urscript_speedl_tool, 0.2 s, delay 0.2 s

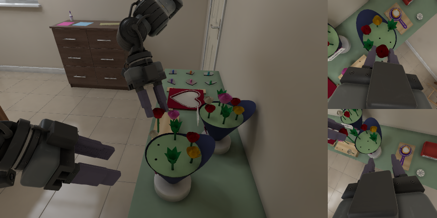R -100 279 221, 71 65 29, 38 0 -93, 50. L -18 294 413, 32 82 -47, -83 0 -55, 36. Base. Camera 559, 0 58 82, 100 0 0

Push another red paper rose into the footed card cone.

speedl(in_tool([0.000, 0.000, 0.000, 0.00, 0.00, 0.00]), a=5) # right
rq_move(120) # right
speedl(in_tool([0.036, 0.063, 0.087, 0.00, 0.00, 0.00]), a=5) # left
rq_move(165) # left
set_base([0.000, 0.000, 0.00])
